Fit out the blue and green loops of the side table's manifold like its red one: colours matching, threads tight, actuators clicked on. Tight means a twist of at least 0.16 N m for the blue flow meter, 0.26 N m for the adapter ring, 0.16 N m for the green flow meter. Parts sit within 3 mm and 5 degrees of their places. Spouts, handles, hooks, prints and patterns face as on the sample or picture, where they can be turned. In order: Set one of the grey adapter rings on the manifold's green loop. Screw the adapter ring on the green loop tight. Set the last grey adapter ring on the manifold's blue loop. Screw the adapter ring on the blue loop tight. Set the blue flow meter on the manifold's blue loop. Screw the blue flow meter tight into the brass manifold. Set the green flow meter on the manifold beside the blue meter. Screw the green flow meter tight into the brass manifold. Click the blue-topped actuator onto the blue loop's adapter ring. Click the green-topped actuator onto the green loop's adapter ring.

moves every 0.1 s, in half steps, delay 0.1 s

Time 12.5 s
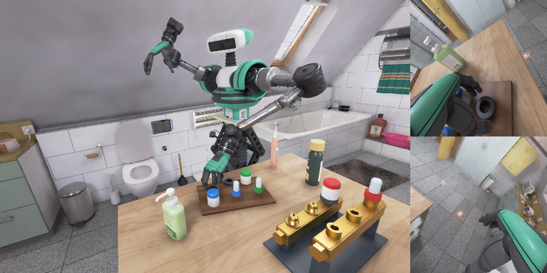C520 R447497491500600500410500455096t515488623i521606624m504606625r487607622l472604602e451479580 L502609415500600500575500566057t515489625i524417625m506417625r490460566l478460559e592516428

L502516500t501481497i499509499m500509498r500500498l501500498
Lt500498500i500504500m500504500r500500499l500501500
Lt499502500i500505500m500505500r500500501
Lt500488498i500506499m500506499r500499500l501500500
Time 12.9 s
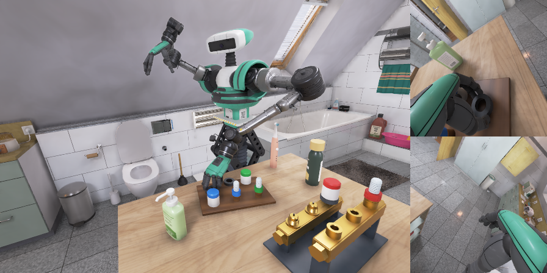C520 R447497490500600500410500455096t515488623i521606624m504606625r487607622l472604602e451479580 L502613415500600500575500566042t516480624i524423625m506423625r490460565l479461558e591518427

Lt502468491i499512497m500512496r500500497l501499498
Lt504460486i498515496m500515494
Lt504467489i498514497m500514495r500500497l500500497
Lt503470491i498516497m500515495r500500497l500500498
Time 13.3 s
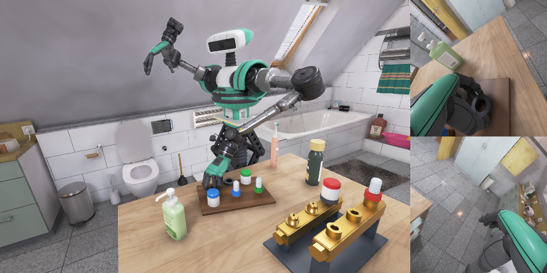C520 R447497490500600500410500455096t515488623i521606624m504606625r487607622l472604602e451479580 L502613415500600500575500566039t515479624i524425625m506425625r490460563l479460557e591518427

L500496500t502476494i498513498m500513497l500500498
L500482500500492500500t502480495i499511498m500511497r500500497l501499498
L500460500500482500500t502484497i499509499m500509498l501499498
L500434500500464500500t501488498i499507499m500507499r500499497l500499498
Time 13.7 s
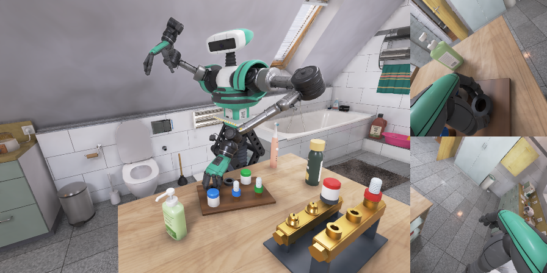C520 R447497490500600500410500455096t515488623i521606624m504606625r487607622l472604602e451479580 L502612415500600500574500568040t515479624i524425625m506424625r490460560l479460555e591517427

L502414498500448500500t501490498i499506499m500506499l500500498
L508410491500436498500i499505499m500505499r500499498l500500498
L515418480500432498500l500499498
L526434466500432498500t502485497i499507499m500507498r499499499
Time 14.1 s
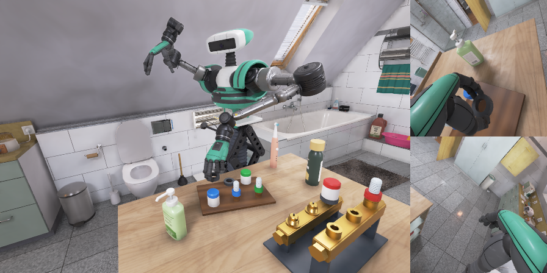C520 R447497491500600500410500455096t515488623i521606624m504606625r487607622l472604602e451479580 L502596414500600500546500589041t515480624i524425625m506425625r490459558l479459552e593514428

L537452451500430498500t502482496i499509499m500509498
L547470437500430498500t502480495m500509497r499499499
L557484426500430500500i499510498r500499499
L565494418500432500500t501481496
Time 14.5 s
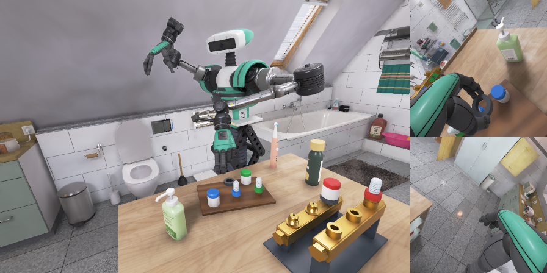C520 R447497490500600500410500455096t515488623i521606624m504606625r487607622l472604602e451479580 L510585405500600500497500600040t516480624i524425625m506425625r490458556l478458551e592514427

L567498414500432498500t501482496i498509498
L567500414500432498500
L565500414500430500500
L565500414500432500500
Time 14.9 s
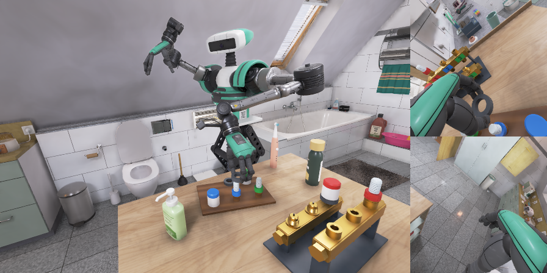C520 R447497491500600499410500455096t515488623i521606624m504606625r487607622l472604602e451479580 L524584387500600500449500586040t516479624i524425625m506425625r490457556l478458551e591514427

L565500414500432498500
L568500412500434498500
L568500412498438500500
L565502416498442500500
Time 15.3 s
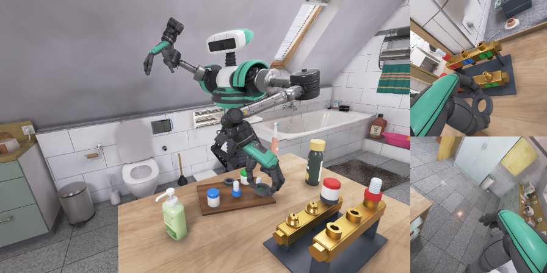C520 R447497490500600499410500455096t515488623i521606624m504606625r487607622l472604602e451479580 L538584369500600501414500551040t516479624i523425625m506425625r490457556l478458551e587519425

L560508423498444500500e444532484
L544514443498446500500
L526514464498450498500
L513510484498470498500
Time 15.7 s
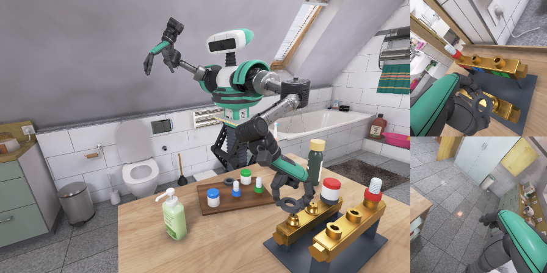C520 R447497490500600499410500455096t515488623i521606624m504606625r487607622l472604602e451479580 L550585353499600500401499511040t516479624i523425625m506425625r490457556l478458551e576526423

hold
L500498500498498500500
hold
L500500500
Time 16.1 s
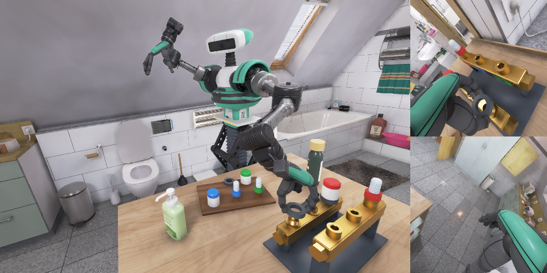C520 R447497490500600500410500455096t515488623i521606624m504606625r487607622l472604602e451479580 L552587351500600500400500497040t516479624i523425625m506425625r490457556l478458551e570528422

L500502500
L498508502
L498514502
L498518502
